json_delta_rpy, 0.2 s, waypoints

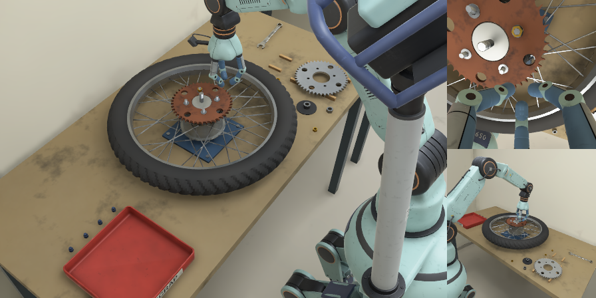R 522 -19 182, -6 3 -100, -4 -100 -3, 20, tips 0 -18 147, 15 9 147, -15 9 146. Base. Camera -168 777 1083, 44 -49 -75, -76 -66 -1

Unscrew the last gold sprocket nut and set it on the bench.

{"arm": {"position": {"x": 33.4, "y": 21.8, "z": -3.9}, "rotation": {"roll": -0.9, "pitch": 1.2, "yaw": -27.4}, "index": {"index_x": -0.2, "index_y": -0.2, "index_z": 0.1}, "middle": {"middle_x": -0.6, "middle_y": -0.3, "middle_z": 0.7}}, "base": {"forward": 0.1, "left": 0.1, "turn_left": 0.0}}
